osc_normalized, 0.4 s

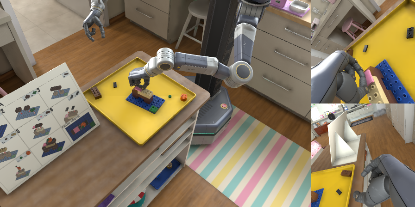R 520 -332 165, 21 79 -57, 97 -25 0, 23, tips 15 20 125, 15 73 125, 7 44 74, -10 41 66, -22 39 59. L 562 -10 73, 17 3 -98, -20 98 0, 0, tips 17 -41 106, 19 -50 107, 7 -44 63, -10 -41 57, -22 -41 52. Base. Camera 1109 572 916, -49 -42 -77, -68 73 3

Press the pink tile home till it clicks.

[0.000, 0.000, 0.000, 0.000, 0.000, 0.000, 0.52, 0.000, 0.000, 0.000, 0.000, 0.000, 0.000, 0.000, 0.000, 0.000, 0.000, 0.000, 0.000, 0.000, 0.000, 0.000, -0.013, 0.047, 0.001, 0.000, 0.000, 0.000, 1.00, 0.000, 0.000, 0.000, 0.000, 0.000, 0.000, 0.000, 0.000, 0.000, 0.000, 0.000, 0.000, 0.000, 0.000, 0.000, 0.000, 0.000, 0.000]
